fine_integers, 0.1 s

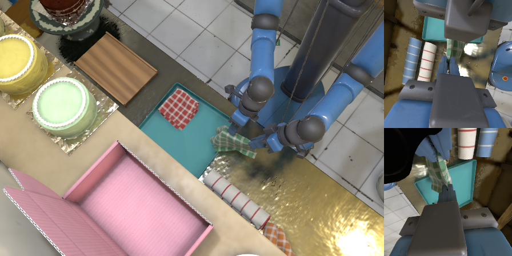R 541 17 997, 41 -6 -91, 91 10 40, 3. L 529 104 1002, 40 -49 -77, -91 -10 -41, 9. Base. Camera 863 207 2078, -20 -26 -94, -69 73 -5
54098,1708,99679,18719,20402,3371,279,52938,10397,100164,20337,-20711,10328,867,0,0,0

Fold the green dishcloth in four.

54072,1997,99689,18703,20389,3338,409,52912,10708,100155,20327,-20675,10355,513,-13,578,9
